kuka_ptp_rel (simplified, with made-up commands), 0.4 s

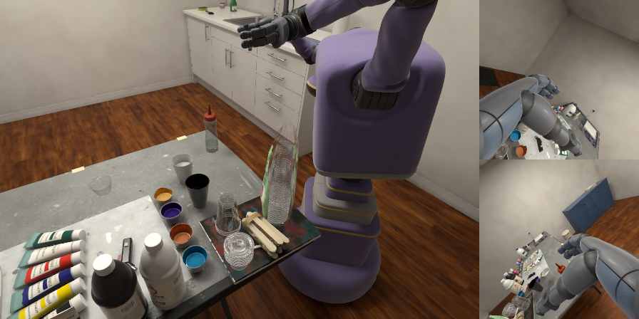R joints 51 53 -22 133 -102 56 -86, 450 -132 1146, -6 96 -28, 99 2 -14, 83, tips 17 -11 104, 26 92 107, 7 92 107. L joints 6 147 32 138 -109 101 24, 427 358 1292, 94 30 -16, 30 -95 0, 83, tips 17 11 104, 26 -92 107, 7 -92 107. Torso joints 293. Camera 293 1022 1439, 17 -78 -61, -98 -21 1

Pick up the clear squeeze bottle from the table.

R: PTP_REL {A1 0.06, A2 -0.03, A3 0.02, A4 0.05, A5 -0.02, A6 0.08, A7 0.08}
L: PTP_REL {A1 3.65, A2 -12.64, A3 -3.28, A4 3.07, A5 -5.06, A6 -4.46, A7 -5.91}
